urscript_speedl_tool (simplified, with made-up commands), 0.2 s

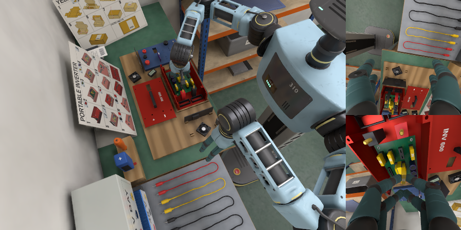R -19 773 603, -6 93 37, -99 0 -15, 3, tips 19 -9 130, 19 10 131, -19 5 130, -19 -5 130. L 122 664 208, 0 100 0, -87 0 -50, 112, tips 19 66 131, 19 -66 131, -19 -66 131, -19 66 131. Base. Camera 896, -6 90 43, 100 6 0

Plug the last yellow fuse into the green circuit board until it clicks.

right: speedl(in_tool([0.077, -0.002, 0.039, -0.27, 0.00, -0.69]), a=5)
right: rq_move(255)
right: set_thumb([0.000, -0.007, 0.005])
right: set_index([0.005, -0.008, -0.006])
right: set_middle([0.000, 0.000, 0.000])
right: set_ring([0.000, 0.000, 0.000])
left: speedl(in_tool([0.000, 0.000, 0.000, 0.00, 0.00, 0.00]), a=5)
left: rq_move(0)
left: set_thumb([0.000, 0.000, 0.000])
left: set_index([0.000, 0.000, 0.000])
left: set_middle([0.000, 0.000, 0.000])
left: set_ring([0.000, 0.000, 0.000])
set_base([0.000, 0.000, 0.00])
